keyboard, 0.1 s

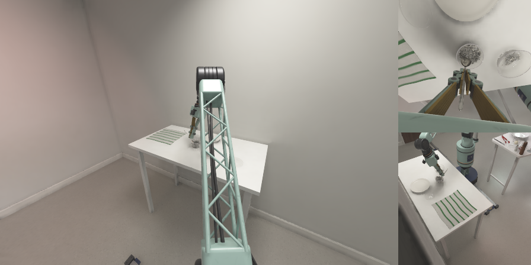R -64 455 1004, -28 94 -21, 59 0 -81, 6. Base. Camera 1474, 0 39 92, 100 0 0

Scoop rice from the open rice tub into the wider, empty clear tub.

> a1 f4 s2 i2 l3 x6
